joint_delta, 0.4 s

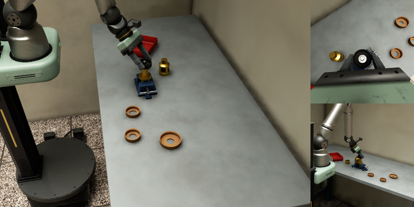R joints 18 28 12 139 -134 31 -22, 481 -124 127, 51 -37 -78, -59 -81 0, 55. Torso joints 550. Camera 306 -1209 833, 15 75 -64, 98 -20 0

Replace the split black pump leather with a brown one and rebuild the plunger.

R437442490504614469424499
